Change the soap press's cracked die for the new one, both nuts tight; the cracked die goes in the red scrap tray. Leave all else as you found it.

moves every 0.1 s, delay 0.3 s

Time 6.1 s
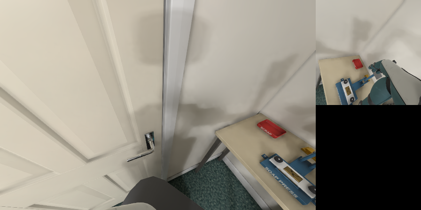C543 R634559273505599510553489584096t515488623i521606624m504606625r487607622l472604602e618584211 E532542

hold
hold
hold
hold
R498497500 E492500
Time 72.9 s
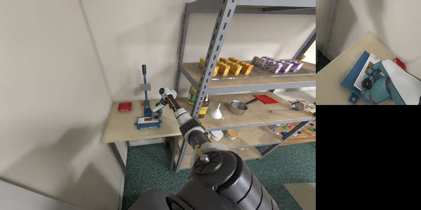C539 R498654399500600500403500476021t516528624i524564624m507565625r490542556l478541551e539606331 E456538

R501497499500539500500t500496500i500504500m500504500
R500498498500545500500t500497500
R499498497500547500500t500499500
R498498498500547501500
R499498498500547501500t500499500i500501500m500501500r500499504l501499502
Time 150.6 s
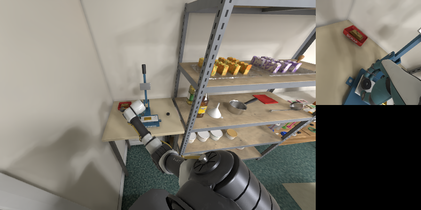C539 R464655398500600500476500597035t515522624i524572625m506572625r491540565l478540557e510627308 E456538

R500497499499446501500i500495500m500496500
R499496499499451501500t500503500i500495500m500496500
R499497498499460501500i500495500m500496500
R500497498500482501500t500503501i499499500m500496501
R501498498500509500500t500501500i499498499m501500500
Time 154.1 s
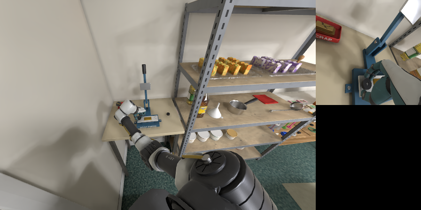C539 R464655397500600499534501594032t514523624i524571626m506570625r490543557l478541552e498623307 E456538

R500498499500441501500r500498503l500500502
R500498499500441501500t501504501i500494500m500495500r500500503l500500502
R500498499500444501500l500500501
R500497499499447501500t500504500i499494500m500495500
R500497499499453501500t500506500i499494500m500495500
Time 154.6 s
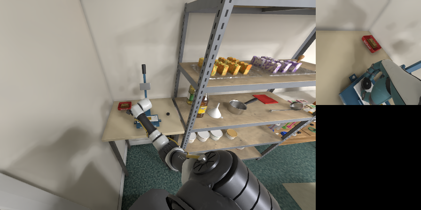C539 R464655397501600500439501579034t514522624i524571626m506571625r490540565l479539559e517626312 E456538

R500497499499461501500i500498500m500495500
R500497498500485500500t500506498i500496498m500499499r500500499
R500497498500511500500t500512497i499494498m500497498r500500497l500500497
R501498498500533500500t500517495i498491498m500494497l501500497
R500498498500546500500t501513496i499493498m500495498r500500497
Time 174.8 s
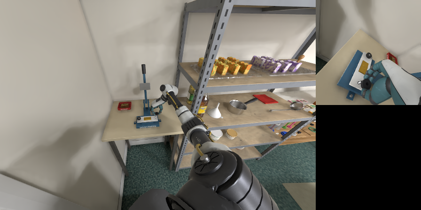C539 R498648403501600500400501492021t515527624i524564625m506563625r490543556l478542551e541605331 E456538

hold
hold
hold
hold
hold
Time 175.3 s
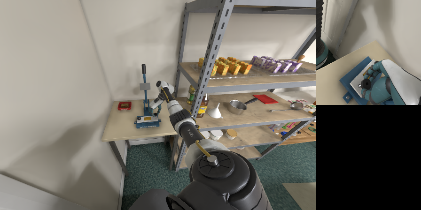C539 R496649402500600500409500459021t515527624i524564625m506563625r490543556l478542551e528598336 E456538

R499498497
R500500497501499500500
R500502496
R500504497
R500506497
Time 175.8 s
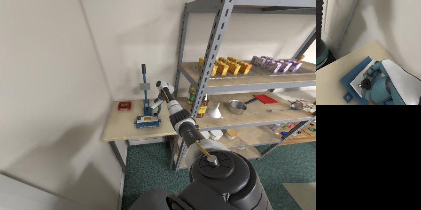C539 R496649402500600500409500460021t515527624i524564625m506563625r490543556l478542551e528598336 E456538

R500507498
R500507497
R500505498
R501503498
hold
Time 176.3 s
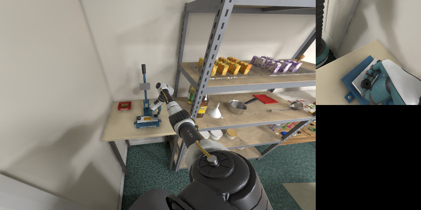C539 R496652401500600500409500459021t515527624i524564625m506563625r490543556l478542551e527598336 E456538

R500498498
hold
Rt503513497i498492498
hold
R500498498500506499500t502515497
R501498498500516499500
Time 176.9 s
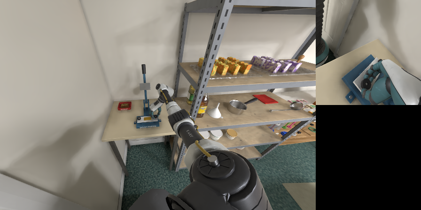C539 R496654402500600501409500459021t515527624i524564625m506563625r490543556l478542551e527598336 E456538

R501499498501528500500
R501499498501537500500
R501499498500542501500t501514496i498490497
R500499498500545501500
R500499498500546501500
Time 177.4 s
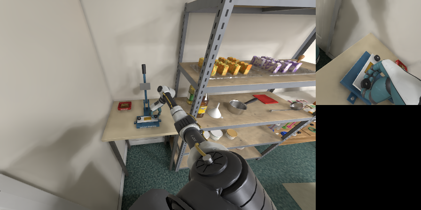C539 R496654402501600501401501484021t516527624i524564626m506563625r490543556l478542551e535605332 E456538

R499499498501547500500
R499499498501547500500
R499499498501548500500
R499499498500551501500
R500499498500554500500
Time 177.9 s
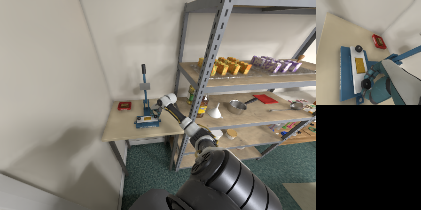C539 R496654401501600500418501557021t514527624i523564625m506563625r490543556l478542551e553615320 E456538

R499499498500558500500
R499499498501560499500
R499499498501561499500
R499499498500561499500
R499499498500560500500
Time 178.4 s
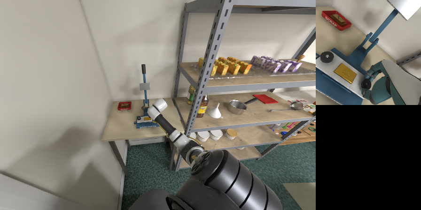C539 R496654402500600500495500600021t514527624i523564625m506563625r490543556l478542551e541626311 E456538

R499499498500561500500
R499498498500555499500
R499498498500544499500
R499498498500524499500t502507499i500495499m500497499
R500498498499502500500t501500500i500499500m500499500
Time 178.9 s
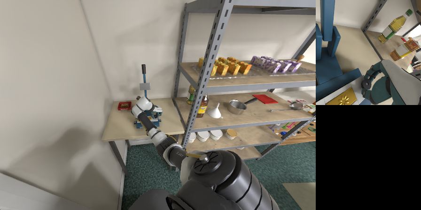C539 R497654402499600501583500556021t514527624i523564625m506563625r490543556l478542551e513623314 E456538

R500499498499479500500t500498500i500502500m500502500
R500499498499459500500t500496500i499504500m500504500
R500499498500447500500t500494500i500507500m500508500r500499502l500499501
R500498499500443500500t501497500i500506499m501507499r501496504l501497503
R500498499500442500500i501503500m501504500r500499505l501498505
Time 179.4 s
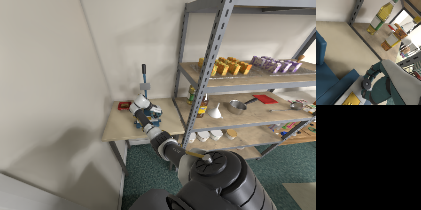C539 R497654401500600500588500547025t514526624i523566626m505565625r490543556l478542551e506618318 E456538

R500498499500442500500m501500500r500499503
R500498498500442500500i500499500m500499500r500501504l500500502
R500498498500441500500r500501504l500500502
R500498499500443501500r500501503
R500498499499447501500r500500502l501500502
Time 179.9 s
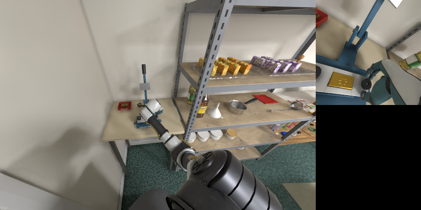C539 R496654402501600500510500599035t515522624i524572626m507572625r490541561l478539556e530628310 E456538

R500498499499450501500
R500497500499452501500r500499501l500500502
R500497500499453501500t500502500i500498500m500498500r500499501
R501498500499453500500t500505500i500495500m500496500l500500501
R501498500500452500500m500496500
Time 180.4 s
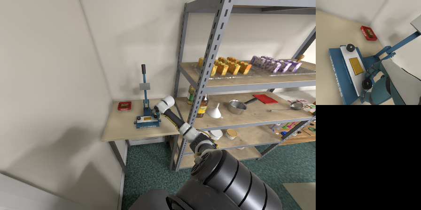C539 R496654401501600501426500567035t515522624i523571625m506572625r490541565l479539558e553619316 E456538

R500497500500454500500t500504500i500495500m500495500
R499497499500458500500t500504500i500499500m500495500
R499497498500471500500t500501500m500501500
R499498497500496500500t500505498i500497499m500499499
R501498498500520500500t501512497i499494498m500496498r500500497l501501498
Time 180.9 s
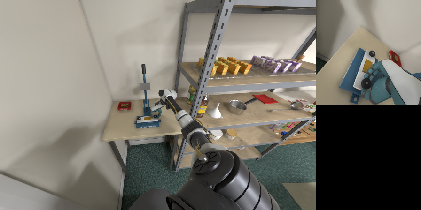C539 R496654401501600501400501494025t515527624i524567626m506566625r490541566l478539559e543609328 E456538

R502498497500537500500
R501498498500544500500t502512497i499495499m500496499r500500497l501500497
R499498498501547500500t503513497i499493498m500495498r500500497l500500498
R498498498501547501500t503514496i499492498m500493497l500500498
R498498498501548501500r500500497l500500498
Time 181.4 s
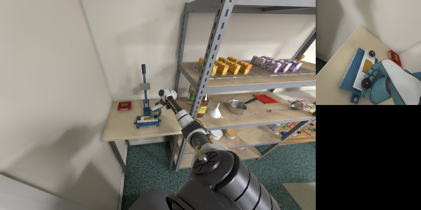C539 R497654401501600500401501510023t514528624i523566625m506566625r490541563l479540557e544609327 E456538

R499498498501550501500m499494498l500501498
R499497498501551500500t504514496r500501497l500501498
R499497499501554500500
R499498499501557500500i499492498r500501498l500501498
R499498499501558499500
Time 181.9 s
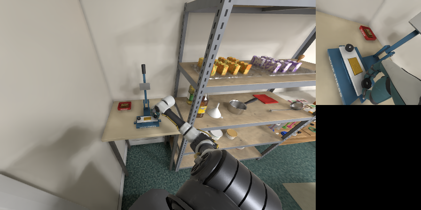C539 R496654401500600500440500580022t514528624i523565625m506565624r490540559l479540554e553619316 E456538

R499497500500558499500
R499497500500559499500r499501499l500500499
R499497500501559499500
R499497499501558499500
R499497499500556499500
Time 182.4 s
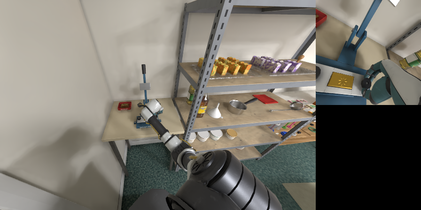C539 R497654401499600500531500595022t515528624i524565625m506565624r490542557l478542552e531628310 E456538

R500497499500546499500
R500497499500534499500
R500497499500519499500
hold
hold
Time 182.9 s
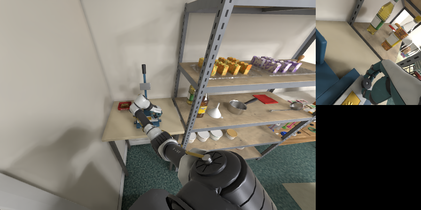C539 R497655401500600500593500536022t514528624i524565625m506565624r490542556l478541551e507618318 E456538

R500497499501499500500t503511497i499494498m500496498r500501499
R500497499501492500500t501505499i500497499m500498499
R500497499500483500500t500499500i500501500m500501500r500499500
R500498499500466500500t500498500i500502500m500502500r500499500
R500498499500452500500t500496500i500504500m500504500
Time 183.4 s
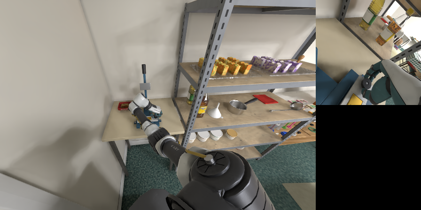C539 R497654401500600501597500526022t514528624i523565625m506565624r490543556l478541551e503614320 E456538

R501499498500444500500
R501498498500443500500m500502500
R500498499500442500500i500502500m500502500r500498503l501499504
R500498499500442500500t500499500r500499506l500499503
R500498499500442500500m501502501r500499505l501498506
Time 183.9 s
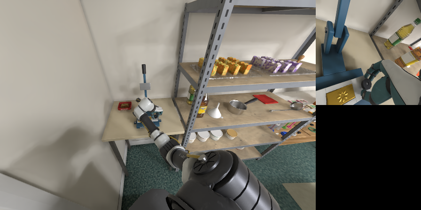C539 R497654401500600500557500582031t515524624i524570625m506569624r490542556l478541551e517626312 E456538

R500498498500442500500l500500503
R499498498500445501500r500500502l500500503
R500498499499448501500r500500502l500500502
R500498500499451500500r500500502
R500497500499453501500r500500502
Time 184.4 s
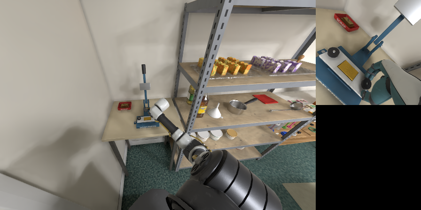C539 R496654401501600501461500592034t515523624i524571625m506571625r490540562l478540557e545625312 E456538

R500498499499454501500t500504500i500496500m500495500r500500502l501499501
R501498500499453500500r500500502
R500498500500452500500t500504500i500496500m500495500
R499498499500456500500t500503500i500496500m500494500
R499498498500462500500t500503500i500501500m500500499
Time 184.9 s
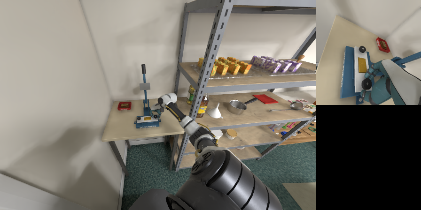C539 R496654401501600500406501533029t515524624i524569625m507569625r490540565l479539559e553614321 E456538

R500497498500483500500i500499500m500498499
R500498498500508500500t500509498i499496499m500496498r500500498l500501498
R501498498501530500500t501515496i499493498m499493498r500500497l501500497
R501498498501542500500t501513497r500500497l501500497
R500498498500546500500t501513497r500500497l501500497
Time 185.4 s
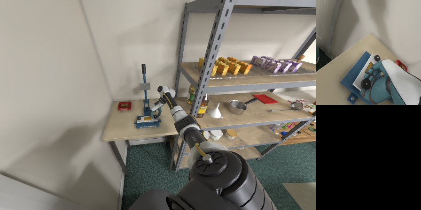C539 R497654401501600500402501479025t516526625i524567625m507565625r490540566l479539559e535605332 E456538

R499498498500547501500t502513496m500492497r500500497
R499498498501546501500r500500497l500500498
R499498498501548500500t502515496i499493499m500491497r500500497l500500498
R499498499501549500500
R499498499501552500500t502514496r500501498l500501498
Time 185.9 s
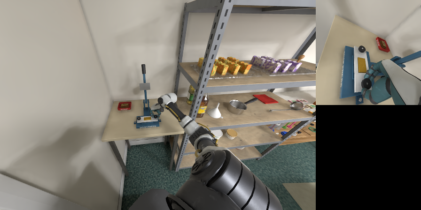C539 R496655401500600500413500549022t515528624i524565625m506565625r490540561l479539555e552614321 E456538

R499498499501555500500
R500498499500558499500
R500498499500559499500t503515496m500491497r500501498l500501499
R500498499500559499500
R499498499500559499500
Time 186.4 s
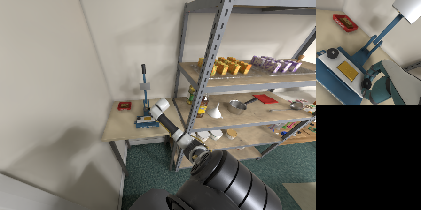C539 R496654401499600501482499598022t515528624i524564625m506565625r490541558l479540552e545625311 E456538

R499498499500558499500r499502499l500501499
R499498499500558499500
R500497498500551499500
R500497498499540499500t502515496i499495498
Rt501507498i500497499m500496498
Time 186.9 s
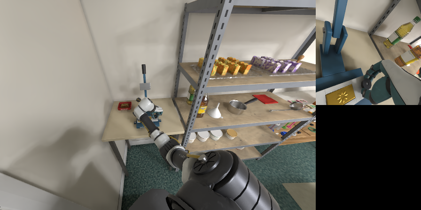C539 R497655402499600501573500568022t515528624i523564625m506564625r490542556l478542551e517626313 E456538

R500498498500500499500t500499500i500501500m500501500
R500498498500476500500t500498500i500502500m500502500
R500498498500457500500t500496500i500504500m500504500
R500498498500446500500t500495500i500506500m500506500r500498502l501498502
R500498499500442500500r500499504l500499503
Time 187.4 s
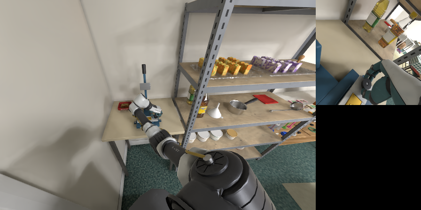C539 R497655401500600501594499535024t515526624i524565625m506565625r490543556l478542550e505616319 E456538

R500498499500442500500t500499500r501497504l501498506
R500498499500442500500r500499506l500500504
R500498499500442500500r500499503l500500502
R500498499500442500500r500499503l500500502
R500498499500444500500r500500502
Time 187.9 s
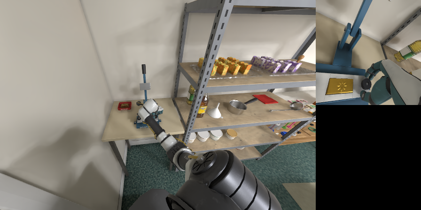C539 R497655402500600500527500596035t515522624i524572625m506572625r490540560l478540555e525628310 E456538

R500498499500447501500r500500502
R500498499499450501500r500500502l501500501
R500498499499452501500r500500502l501500501
R499497500499453501500t500503500i500497500m500496500l501499502
R500498500499454500500t500505500i500495500m500495500
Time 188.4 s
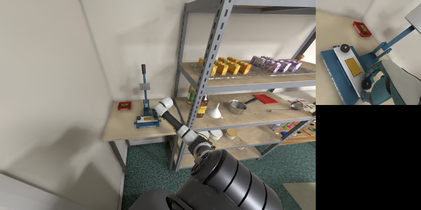C539 R496655401501600501437500578035t515522624i524572625m506572625r490540565l478540558e551621314 E456538

R500497500499454500500m500495500
R500498499500455500500t500504500i500495500m500495500
R499497499500458501500t500504500i500495500m500495500
R499498498500471500500t499501500i499500500m500500499
R500497498500496500500t500505499i499498499m500498499r500501499l500500499
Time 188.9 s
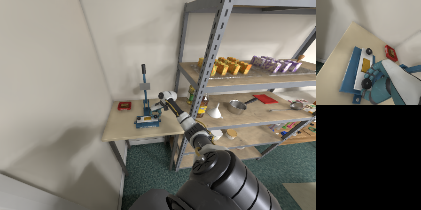C539 R496655401501600500400501508026t515526624i524567625m506567625r490540566l479539560e547611325 E456538

R501498498500520500500t500512497i499495498m500496498r500500497l500500498
R502498498501537500500l501500497
R501498497501544500500m500495498r500500497
R500497497500547500500t503511497i499494499m500494498r500500497l501500497
R499498498500547501500t504512496i499493498m499493497r500500497
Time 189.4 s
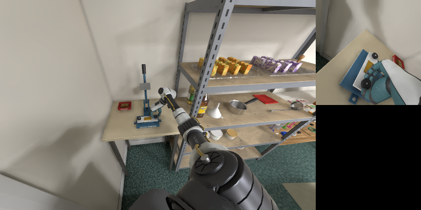C539 R497655401501600500400501495022t514528624i523566625m506564625r490540564l479539558e540607330 E456538

R499498498501547501500t505513496i499492498m499492497r500500497l500500498
R499497498501549500500r500500497l500500498
R499497498501551500500l500500498
R499497498501554500500
R499497498501557500500m500494498r500501498l500501499
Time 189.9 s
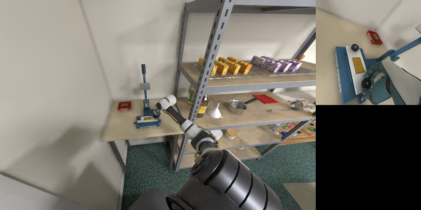C539 R496655401500600500427500568021t514529624i523566625m506564624r490540560l479539554e554616318 E456538

R499497499500558499500
R498497499500559499500
R498497499501559499500r499501499l500501499
R499497499501558499500
R499497499500558499500
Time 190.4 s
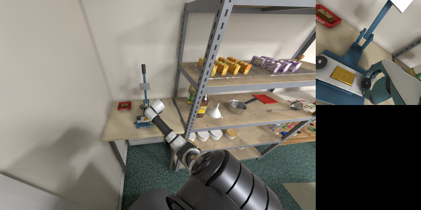C539 R497655401500600500512500599021t515529624i524566625m506564624r491540557l479540552e537628310 E456538

R499497499500556499500r500502499l500501499
R499497499500546499500
R499496499501533499500
R500496499500518499500
hold
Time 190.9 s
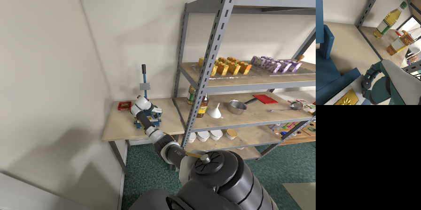C539 R497655401500600500589500546021t515528624i524565625m506563624r490542556l478541551e510621316 E456538

R500496499500502500500
hold
Rt504513497
R500497499500495500500t502506499i499497499m500497499
R500497499500487500500t500499500i500501500m500501500
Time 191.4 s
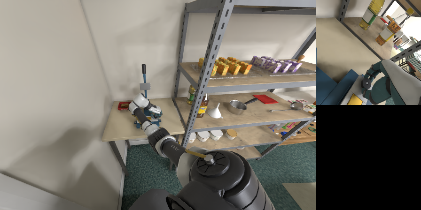C539 R497655401501600500597499525021t515528624i524565625m506563625r490543556l478542551e503614320 E456538

R500498499500473500500t500498500i500502500m500502500
R500498500500457500500t500496500i500504500m500505500
R500499499500446500500
R500499498500442500500
R500498498500442500500
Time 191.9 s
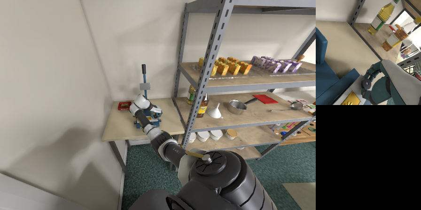C539 R497655401501600500588499548026t515526624i524568625m506566625r490543556l478542551e507618318 E456538

R500498498500442500500t500499500i500501500m500502500r500500503l500499504
R500498499500442500500r500499504l500499503
R500499498499442500500t500499500m501502500r500498507l501498506
R500498499499444501500r500499504l501499503
R500499499499447501500r500501503l500500503
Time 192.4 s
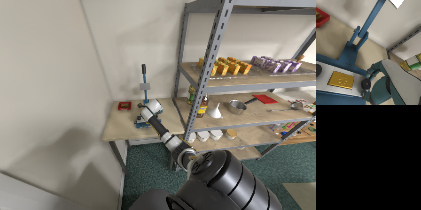C539 R497655402501600501508499600032t515523624i523571625m506570625r490542558l478541553e531629310 E456538

R500498499499450501500r500500502l500500502
R500498499499452501500
R500498499499453501500t500503500i500497500m500497500r500499503l501499502
R500499499499454501500t500504500i500496500m500496500r500499502
R500498500499454500500t500504500i500496500
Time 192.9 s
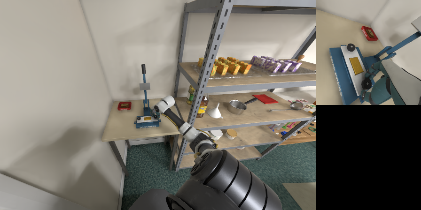C539 R496655401502600501425501566033t515523624i523571625m507571625r490541564l478540558e553619316 E456538

R500498500500455500500t500503500i500495500m500496500
R499497499500459500500t500503500i500495500m500496500
R499497497500471501500t500499500i501500500m500496500
R500498497500495500500t500502500i500498499m499500500
R501498498500520500500t501509498i499496499m500499499r500500498l500501499
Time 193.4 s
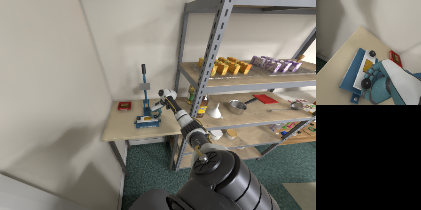C539 R496655402501600500400501494025t515526624i524566626m507566625r490540566l479539560e543609328 E456538

R502498498501537499500t501510498i499495499m500498499r500500497l501500497
R501498498501545500500t502510498i499495499m500497499r500500497l501500497
R499498497501547501500t502510497i499493498m500495498r500500497l501500497
R499498498500547501500t503511497i499492498r500500497
R499498498500547501500t503512497i499492498m500494498r500500497l500500498
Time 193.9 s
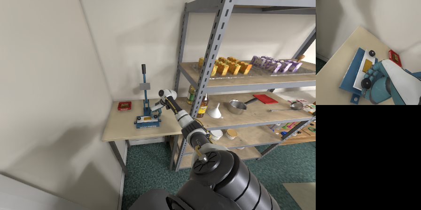C539 R497655401501600501401501510022t514528624i524566625m506565625r490540564l479539558e544609327 E456538

R499498498501548500500t504513497i499492498r500500497l500500498
R499498498501549500500l500500498
R499498498501552500500m499494498r500501497l500501498
R499498499501556500500
R499498499500558499500
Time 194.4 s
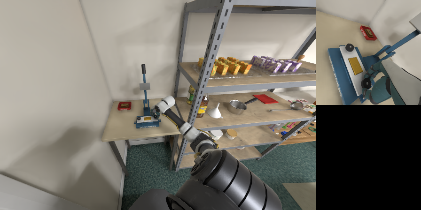C539 R496655401500600500439500579021t513529624i524565625m506565625r491540559l479539554e554619316 E456538

R499498499500558499500r499501499l500501499
R499498499500558499500
R499498499501558499500
R499498499500559499500t504513496i498491497r500502499l500501499
R499497499500556499500
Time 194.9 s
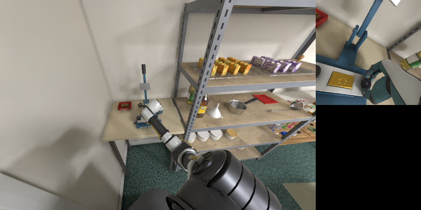C539 R497655401499600500529500596021t514528624i524565625m506564625r490541557l479541552e531628310 E456538

R499497499500547499500
R499497499500534499500t503511498i499494499m500497499
R499497499500512499500t501504500i500498500m500499500
R500497499500491499500t500499500i500501500m500501500r500499500
R500498499500467500500t500497500i500503500m500503500
